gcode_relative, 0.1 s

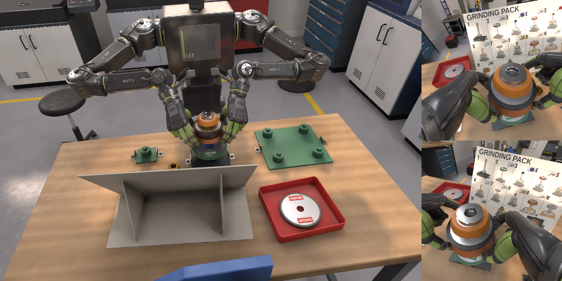R 455 -62 125, 4 46 -88, 99 -12 -1, 64, tips 12 7 124, 23 88 125, 6 85 125, -10 40 65, -21 39 58. L 455 29 125, 4 -47 -88, -99 -10 1, 65, tips 12 -7 124, 22 -88 125, 6 -85 126, -9 -40 64, -21 -39 58. Base. Camera 1176 -69 723, -75 6 -66, 12 99 -4

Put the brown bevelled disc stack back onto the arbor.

T1 G91 G1 X-0.2 Y0.0 Z-5.8 A0.0 B0.0 C0.0 S61.7
T2 G91 G1 X-0.6 Y0.4 Z-6.1 A0.0 B0.0 C0.0 S62.2
